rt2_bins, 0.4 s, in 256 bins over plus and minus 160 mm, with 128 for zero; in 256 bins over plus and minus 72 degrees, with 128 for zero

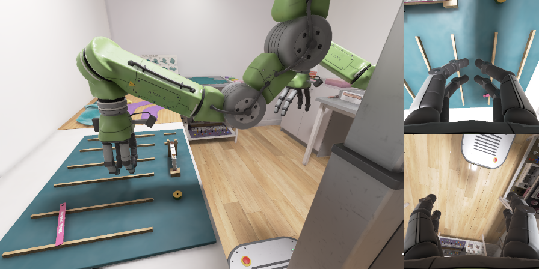R 332 -71 136, 0 0 -100, -28 96 0, 126, tips 18 -74 147, 18 74 147, -18 74 147, -18 -74 147. L 104 566 84, 0 0 -100, -100 5 0, 9, tips 18 13 147, 18 -13 147, -18 -13 146, -18 13 147. Base. Camera -317 451 370, 88 -18 -44, -19 -98 2

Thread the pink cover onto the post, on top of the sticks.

0 128 128 128 128 128 128 0 128 128 128 128 128 128 128 128 128 128 128 128 101 164 120 128 128 208 236 128 128 128 128 128 128 128 128 128 128 128 128 128 128 128
